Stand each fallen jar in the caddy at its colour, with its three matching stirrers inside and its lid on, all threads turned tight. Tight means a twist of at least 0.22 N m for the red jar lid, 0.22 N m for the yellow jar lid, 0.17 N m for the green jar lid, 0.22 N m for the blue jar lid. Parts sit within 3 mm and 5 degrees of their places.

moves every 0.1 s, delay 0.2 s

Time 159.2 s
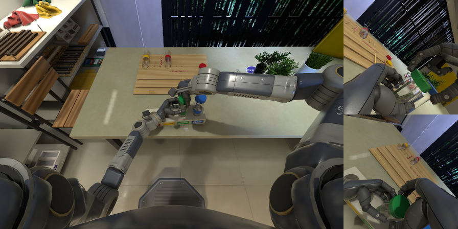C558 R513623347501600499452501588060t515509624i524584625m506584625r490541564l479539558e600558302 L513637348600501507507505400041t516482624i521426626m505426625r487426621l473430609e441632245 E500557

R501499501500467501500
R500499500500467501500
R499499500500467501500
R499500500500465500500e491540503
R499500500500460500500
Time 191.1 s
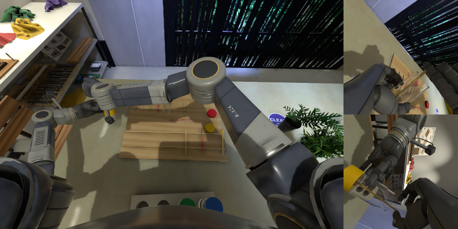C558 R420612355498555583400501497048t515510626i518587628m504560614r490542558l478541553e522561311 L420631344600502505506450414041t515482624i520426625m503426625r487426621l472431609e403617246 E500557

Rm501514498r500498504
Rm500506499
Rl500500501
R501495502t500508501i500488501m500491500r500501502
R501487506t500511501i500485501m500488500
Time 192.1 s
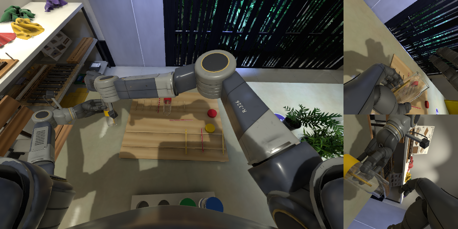C558 R430606359498555583400501497069t515505624i524587626m506590625r490540566l479539560e536555316 L420631344600502505506450414041t515482624i520426625m503426625r487426621l472431609e403616246 E500557

R556515476485501500500t500511500i500488500m500488500e552494502 L524499502500499500500
R552519470482501500500t500510500i500487500m500488500e548494498 L536498504
R552522468481501500500t500509500i500494500m500488500e547497495 L544499505e515509497
R552522468481502500500t500509500i500495500m500495500e547498492 L548499505e515507499
R552523468480502500500t500503500m500495500e546497488 L549499505e516508500
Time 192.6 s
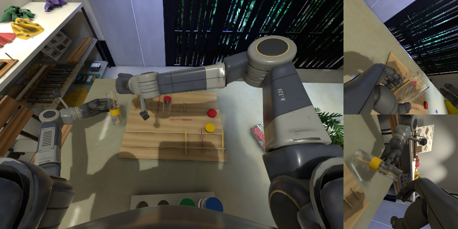C558 R460611349499574567400500498033t515522624i524568626m506571625r490540566l479539560e565551317 L432631345600502506506450414041t515482624i520426625m503426625r487426621l472431609e409621244 E500557

R552524468480501500500i500498500m500499500e545496485 L548499506e515508502
R552524468481501500500t500503499i500497499m500496499r500500499l500500499e543493482 L547499506e514507503
R551524468480501500500t500502500i500499500m500499500r499500500l501500500 L547500505e512506504
R551523469480501500500t500504499i500498499m500498499r500500499 L546499505t499462487i501521495
R552524469481501500500t500500501i500501500m500501500r500500501 L542499505
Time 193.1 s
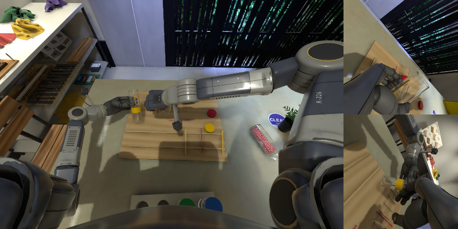C558 R488626331500593537400500501021t515528624i524564625m506564625r490540566l479539559e589549308 L457631349600503506506450413041t515482624i520426625m503426625r487426621l472431609e416626245 E500557

R552525469481501500500 L538499504
R544530473483501501500 L532499503
R532538479487501501500 L526499503
R519542487492500500500r500500499e511533488 L517500502
R507538494496500499500t500500499 L506500500
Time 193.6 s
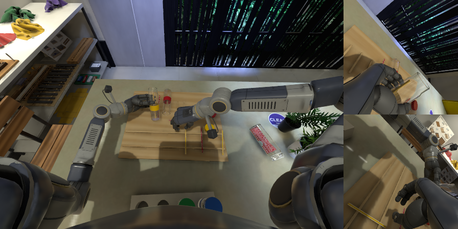C558 R514641315500600505400499503021t515528625i524565625m506565625r490540567l479539560e609559293 L478631353600503506506450413041t514482624i521426625m504426625r487425621l473430609e420627249 E500557

R501526498
R499511499500500500500 Lt502462487i499520495
R500502499
hold
hold
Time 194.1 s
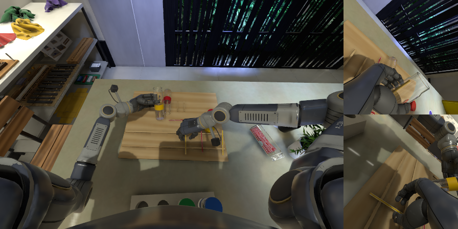C558 R518655313500600500400500503021t515529624i524565625m506565625r490540566l479539560e609567293 L481631353600503506507450413041t514482624i521426625m504426625r487425621l473430609e421627249 E500557

hold
hold
R499499500 L499500500
hold
R499500499 L499499499
hold
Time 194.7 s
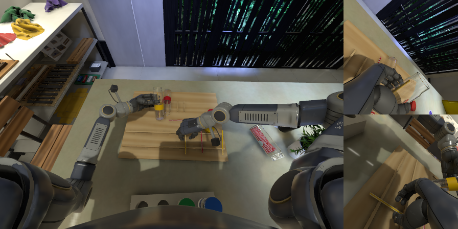C558 R518655313500600500400500503021t515528624i524565625m506565625r490540566l479539560e608567293 L481631353600503506507450413041t514482624i521426625m504426625r487425621l473430609e421627249 E500557

hold
R499509500500499500500t500503500i500497500m500497500
R498518501501498500500t500504500i500496500m500496500 Lt503462487
R498517501i500496500
R499511500t500503500i500496500m500496500
Rt500503500i500496500m500496500e498501502
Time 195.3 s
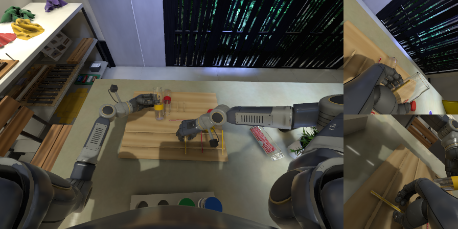C558 R517661314500600500400500501015t515532624i524561625m506561625r490540566l479539560e607572293 L481631353600503506507450413041t515482624i521426625m504426625r487425621l473430609e420627249 E500557

Rt500503500i500495500m500496500
R500500499t500504500i500495500m500496500
Rt500504500i500495500m500496500
Rt500505500i500495500m500496500
Rt500506500i500495500m500496500
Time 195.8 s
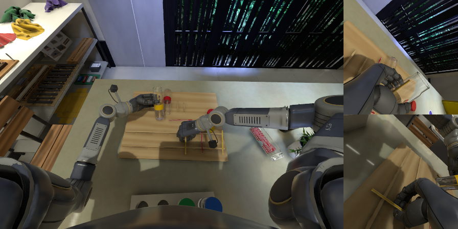C558 R517662314500600500400500501006t515534625i524555626m506556625r490540566l479539560e607572294 L481631353600503506507450413041t515482624i521426625m504426625r487425621l473430609e421627249 E500557

Rt500502499i500499499m501500500
Rt501507498i499497499m500498499r500500499l500500499
Rt501511496i498496498m500497498r500500497l500500497
Rt501513496i498495498m499495497
Rr500500497l501500497
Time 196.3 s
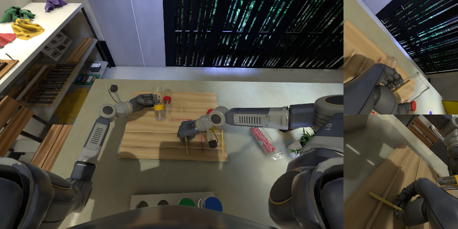C558 R517662314500600500400500501003t515535625i524553626m506554625r490540565l479539559e607572294 L481631353600503506507450413041t515482624i521426625m504426625r487425621l473430609e420627249 E500557

Rt502513496i499494498m499494498r500500497l501501497
Rm500495498
Rr500500497l500500498
Rt501513496r500500497l500500498
hold
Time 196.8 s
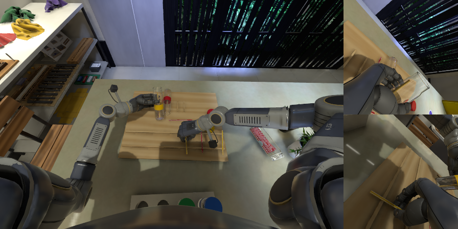C558 R517662314500600500400500501002t515536625i524552626m506553625r490540561l479540554e607572294 L481631353600503506507450413041t515482624i521426625m504426625r487425621l473430609e420627249 E500557

hold
R498477503502500500500r499501498l500501498
R496454509505500500500e504466503
R492447520511500500500e499458507
R487451531517500500500r500502499l500501499e493458510
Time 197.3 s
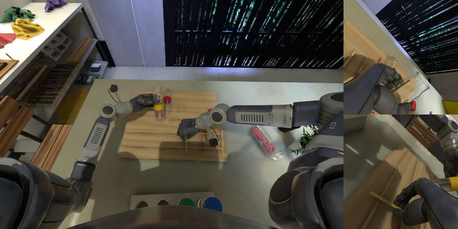C558 R517655315500600503400500501002t515536624i524552626m506554625r490540558l479540552e607570294 L481631353600503506507450413041t515482624i521426625m504426625r487425621l473430609e420627249 E500557

R484454538520501500500
R482456542522501501500
R482458542523500501500
R483458542523500500500
R484458543523501500500
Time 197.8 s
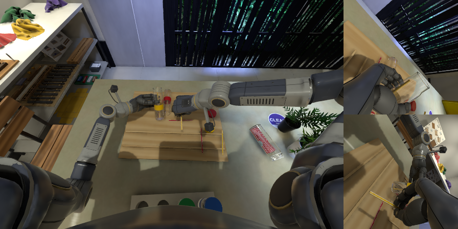C558 R508627338499591541400498502002t515536624i524552626m506554625r490542556l478541551e602547299 L481632353600502506507450413041t515482624i521426625m504426625r487425621l473430609e421627249 E500557

R484459543523501501500
R484459543523500501500
R482460542523500500500 Lt504462487l501501500
R474467537521500500500
R466477528518500500500e473524520
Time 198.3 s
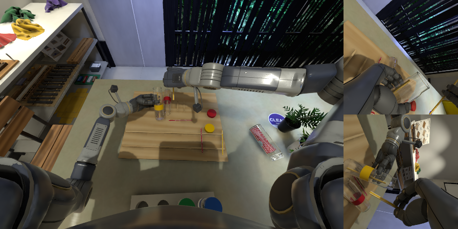C558 R498603364498566575400496501002t515536624i524552626m506554625r490542556l478541551e597552304 L481631353600503506507450413041t515482624i521426625m504426625r487425621l473430609e421627249 E500557

R462491513511500500500e470524518
R465502500e471520515
R479504496502500500500e483513508
Re493504503
R501500498
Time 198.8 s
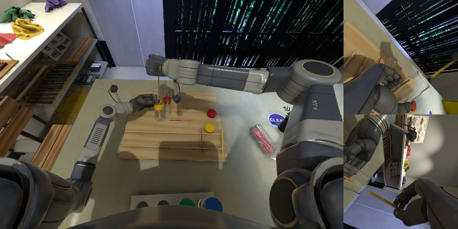C558 R481598371499552585400496501002t515536624i524552626m506554625r490542556l478541551e584562312 L481631353600502506507450413041t516482624i521426625m504426625r487426621l473431609e421627249 E500557

Lt501462487r500504500
hold
hold
hold
R501500498
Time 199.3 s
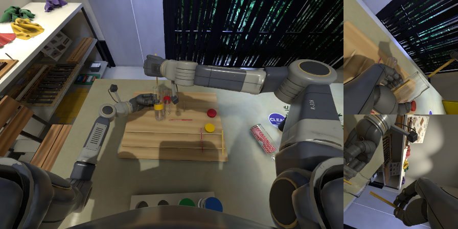C558 R481598371498552585400496501002t515536624i524552626m506554625r490542556l478541551e583562312 L481631353600503506507450413041t516482624i521426625m504426625r487426622l473431609e421627249 E500557

hold
Rt503512496r500501499 Lt501462487r500505499
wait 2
Re500510499
Re500526497
Re498536495
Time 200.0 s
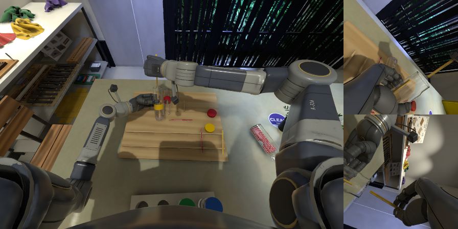C558 R481598371498552585400496501002t516536624i524553626m506554625r490543556l478541551e584564311 L481631353600503506507450413041t516482624i521426625m504426625r487426622l473431609e421627249 E500557

Re496540493
Re493539492
Re490540490
Re487539489
Re484537488
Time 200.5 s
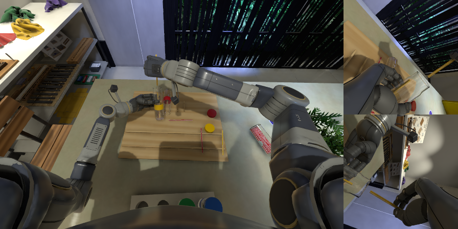C558 R481598371498552585400496501002t516536624i524553626m506554625r490543556l478541551e581585307 L481631353600503506507450413041t516482624i521426625m504426625r487426622l473431609e421627249 E500557

R500499499e481535487
R500502498t501509497i499495498m499496498e481532486 Lt500462487l499501500
R499516492t500503499i500498499m500499499e488529483
R498530485t500499500i500501500m500501500
R500531483t500498500i500502500m500502500
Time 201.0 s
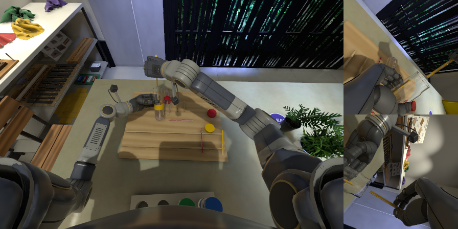C558 R481601370498552585400496501002t516536625i524553626m506554625r490543556l478541551e573603299 L481631353600503506507450413041t515482624i521426625m504426625r487426622l473431609e421627249 E500557

R500524484t500497500i500504500m500503500 Ll500499500
R500513490t500496500i500504500m500504500
Rt500493500i499511500m500509500r500498504l500499503
R500492503t500496500i499509500 Ll500501500
R504485507r500498507l501498506
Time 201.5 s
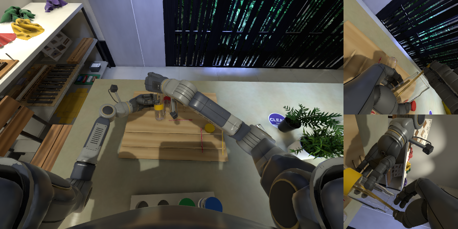C558 R480612364498552585400496501013t515531625i524559626m506559625r490543556l478541551e573612292 L481631353600503506507450413041t515482624i521426625m504426625r487425622l473430609e421627249 E500557

R525485506499500500500i500502500l500499503
R547490502497501501500 L501499499
R556500489491501501500r500500502l500500502 L506499498
R557510476485502501500r500500502e537501472 L510499498
R554517467482502501500r500500502 L512499498
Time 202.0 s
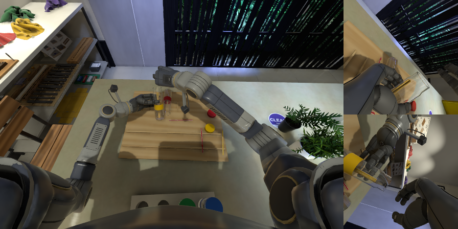C558 R497607365499557582400495502021t515529625i524565626m506565625r490541563l478539556e584609288 L482631353600503506507450413041t515482624i521426625m504426625r487425622l473430609e421627249 E500557

R550521463480502501500r500500502l500500502 L512499499499500499500e498499504
R548523462478502501500 L512500499e497499505
R548523463478503501500 L511500499e500499504
R548523463478503501500l501500501 L511499499
R548524462478502501500 L510499498
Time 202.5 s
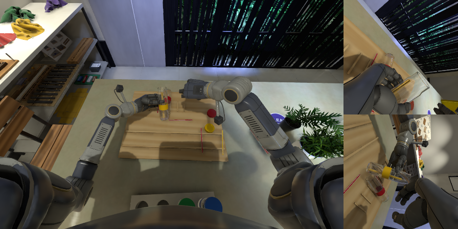C558 R523618348500580559400495507021t515529625i524565626m506565625r490541566l478539559e596611273 L487631353600502506506450414041t515482624i521426625m504426625r487425622l473430609e421627250 E500557

R549524462478502501500 L510500498
R549524462477503501500 L509500499
R549525463477503501500e509496473 L508499499
R547527465479502501500e508495475 L507499499
R538535471483501500500 L506499499500501500500
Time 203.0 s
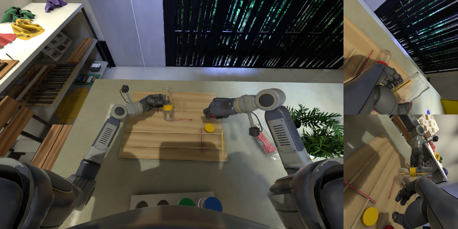C558 R549632327500597523401497514021t515529625i524565626m506565625r490541566l479539560e602614252 L493631353600502506506450414041t515482624i521426625m504426625r487425622l473430609e422627251 E500557

R527542478487501500500 L505500499
R514541487492501500500
R504535495 L501499499
R500520499499500499500 L500499499
R500506499
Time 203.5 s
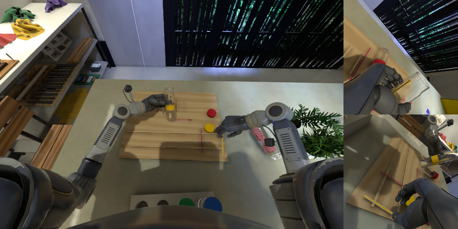C558 R565654315499600500401499517021t515529625i524565626m506565625r490541566l479539560e599617240 L496631353600502505505450414041t515482624i521426625m504426625r487425622l473430609e422627253 E500557

hold
hold
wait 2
R499498500
hold
hold
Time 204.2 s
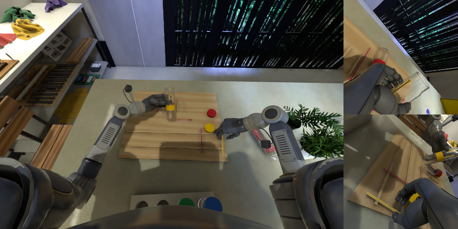C558 R565655315500600500401500517021t515529625i524565626m506565625r490541566l479539560e599617239 L496631353600502505505450414041t515482624i521426625m504426625r487425622l473430609e422627253 E500557

hold
R498499496
R497499493501499500500
hold
R499500497
hold
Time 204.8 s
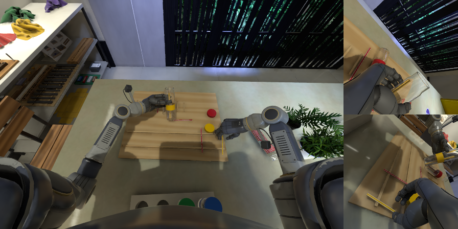C558 R564655313500600500401500516021t515529625i524565626m506565625r490541566l479539560e598617238 L496631353600502505505450414041t515482624i521426625m504426625r487425622l473430609e422627253 E500557

hold
R500509500t500505500i500495500m500496500
R500518500500500499500t500506500i500494500m500495500e498501499
R500517499i500494500 Lm501512497r501506499
R500511499t500505500i500494500m500495500
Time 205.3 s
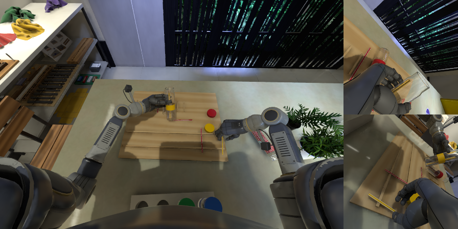C558 R564658313500600500401500516017t515531625i524563626m506563625r490541566l479539560e597618238 L496631353600502505505450414041t515482624i521426625m504426625r487425622l473430609e422627253 E500557

Rt500505500i500494500m500495500
Rt500505500i500494500m500495500
R500501499t500506499i500493499m500495500
Rt500502499i500497499m500499500
Rt500507498i499496498m500498499r500500499l500500499
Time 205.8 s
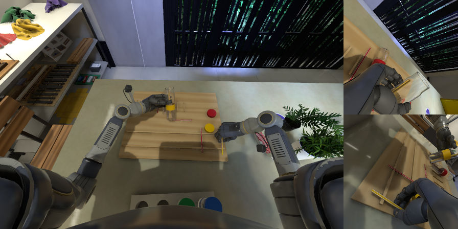C558 R564662313500600500401500516004t515537625i524556627m506556626r490541566l479539560e597618237 L496631353600502505505450414041t515482624i521426625m504426626r487425622l473430609e422627253 E500557

Rt501511496i498494497m500497497r500500497l500500497
Rt501513495i498493497m500495497
Rt501512496i498492497r500500497
Rr500500497l501501498
Rl501501498
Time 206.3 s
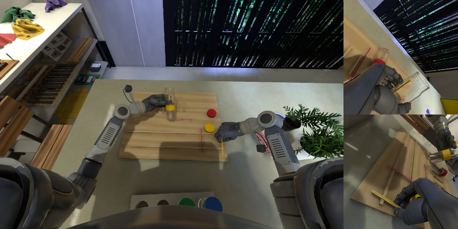C558 R564662313500600500401500516002t515539624i524555626m507556625r490540563l479539557e597618237 L496631353600502505505450414041t515482624i521426625m504426626r487425622l473430609e422627253 E500557

R500497500r500500497l501501498
R498477503501500500500r500500497l500500498
R492456508504500500500
R482451518510499499500m499494498r500501497l500500498 L499499499
R471455528515498499500e509494524
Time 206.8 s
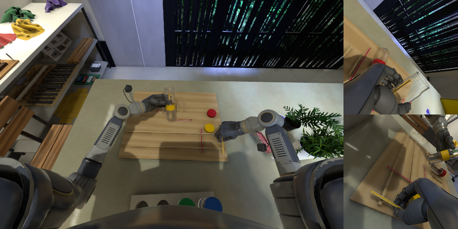C558 R563655315500600502401500516002t515538624i524554626m507556625r491540559l479540554e599617239 L496631353600502505505450414041t515482624i521426625m504426626r487425622l473430609e422627253 E500557

R465459535518498499500
R463462537520498499500t502512496m499494497r499501499l500501499
R463463537520498499500
R464463538520498499500
R464463538521498499500r500501499l500501499
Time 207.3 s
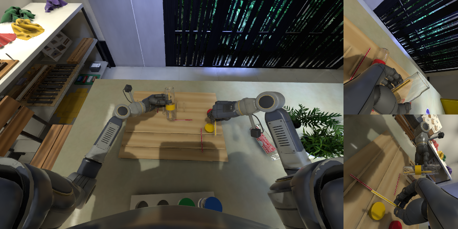C558 R549634330502596528401498512002t515538624i524554626m506555625r490541557l479541552e601614252 L496631353600502505505450414041t515482624i521426625m504426626r487425622l473430609e422627253 E500557

R463464538521498500500
R463464538521498500500e494487538
R464464539521498499500
R464464539521498499500 Lt502462487l501501500
R463466537520498499500
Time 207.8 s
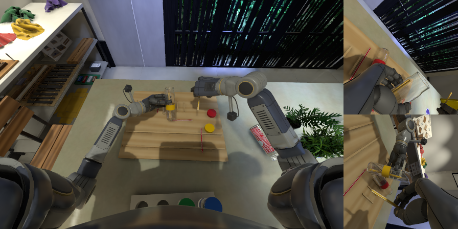C558 R529614353501579561400495507002t515538624i524554626m506555625r490543556l478542551e600609272 L496631353600502505505450414041t515482624i521426625m504426626r487425622l473430609e422627253 E500557

R458473531518498499500
R454482522515498499500
R455494510509499500500
R463503500
R479505496502500500500
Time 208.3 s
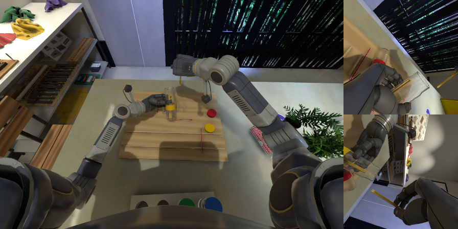C558 R504597372499554584400496502002t515538624i524554626m506555625r490543556l478542551e586603293 L496631353600502505505450414041t515482624i521426625m504426626r487425622l473430609e422627252 E500557

hold
R500500499
hold
R500502498t501509497i499495498m500496498
R500516492t500503499i500498499m500499499
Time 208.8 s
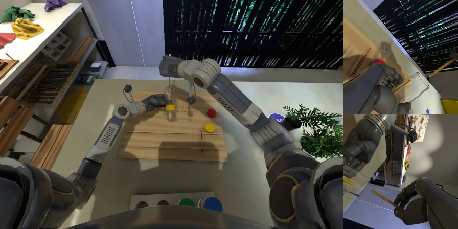C558 R496598371499552585400495502002t515538624i524554626m506555625r490543556l478542551e582604295 L496631353600502505505450414041t515482624i521426625m504426626r487425622l473430609e422627252 E500557

R500530486t500499500i500501500m500501500
R500531483t500498500i500502500m500502500
R500524484t500497500i500504500m500503500
R500514490t500496500i500504500m500504500
R500503496t500489500i500512500m500512500r500500503l501498502 Lt503462487m500512496l499501500
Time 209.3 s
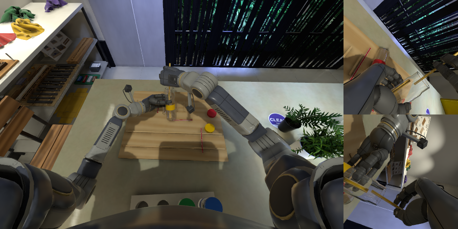C558 R496610366499552585400495502006t515536625i524556626m506557625r490543556l478542551e582613284 L496631353600502505505450414041t515482624i521426625m504426626r487425622l473430609e422627252 E500557

R500493503t500482500i499518500m500519500r500499504l500499503
R504485508t500476500i499523500m500521500r500498507l501498506e506485514
R523484508t500479500i500521500m500520500r500499504l500499503e518485505
R544487505498501501500m500513500r500500504 L501497499
R555496495492504503500r500500502l500500502 L503486500501500500500
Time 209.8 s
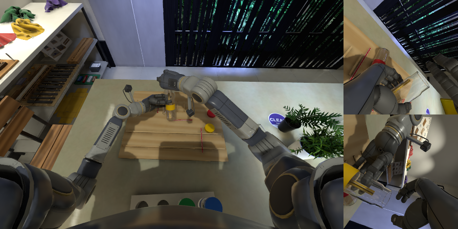C558 R498608367499552585400496501049t515515625i523578626m506578625r490541561l479540555e586610286 L496631353600502505505450414041t516482624i521426625m504426625r488426622l473431609e422627252 E500557

R555506485486508505500r500500502 L504473501502500500500
R545516475480512506500r500500502 L505464501503500500500e489492513
R534523469476514507500r500500502l500500502 L505460502503500500500e487490517
R529527466474515508500r500499501 L505458503503499500500e488490519
R529528466473516509500r500499501 L505458503504499500500e489489521
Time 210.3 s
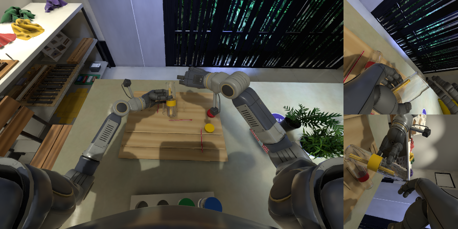C558 R524612360505571570402490517068t515505625i524588626m506588625r490541565l478540558e595612272 L497619354600502505505453412041t516482624i521426625m504426625r487426622l473431609e418624258 E500557

R530528466473516508500l501499501 L506460502504500499500t501462487l501499500
R531529466473516508500 L506462502503500499500
R531530467473515508500e498508475 L505466502502500500500
R530533468475514508500e496508475 L503471501502500500500l500501500
R523542475480511506500e489512474 L503476501502500500500
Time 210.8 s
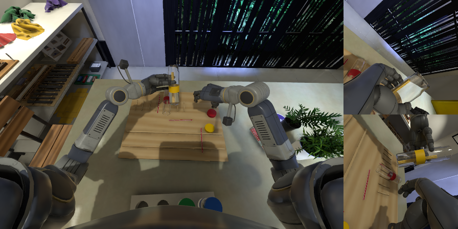C558 R542628341506596526413492549068t515505625i524588626m506588625r490540566l479539560e595618257 L501597356600501506506458410041t516482624i521426625m504426625r487426622l473430609e413618269 E500557

R513549484487508503500e482514477 L502481501502500500500
R506545492494504501500 L501489500
R501535497
R499519499
R500506499 L500499498
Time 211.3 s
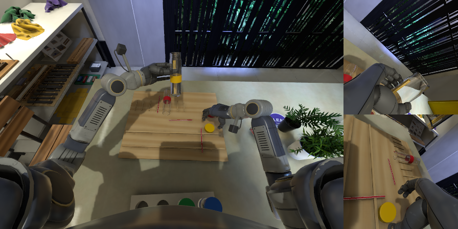C558 R550651330499600500422500563068t515505625i524588626m506588625r490540566l479539560e586625245 L502588357600502506506460408041t516482624i521426625m504426625r487426622l473430609e411615274 E500557

hold
hold
R499508499t500503500i500497500m500496500
R499517498t500504500i500496500m500495500
R500516498m500495500
